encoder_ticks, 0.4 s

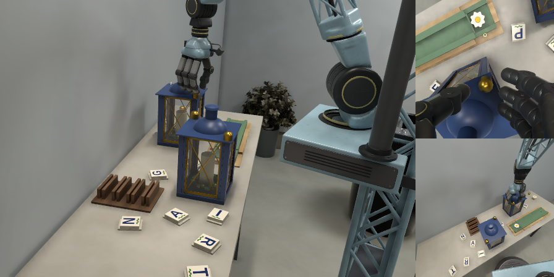R joints -24 21 -35 117 17 46 -102, 610 -51 258, 0 0 -100, 16 99 0, 43, tips 0 -34 176, 30 32 178, 0 32 178, -30 32 178. Torso joints 580. Camera -131 1209 651, 44 -81 -38, -87 -50 7
1771,2290,1648,3381,2239,2575,891,43,0,-34,176,30,32,178,0,32,178,-30,32,178,580

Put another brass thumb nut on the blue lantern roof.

1761,2247,1634,3341,2194,2650,926,44,0,-35,176,30,32,178,0,32,178,-30,33,178,580
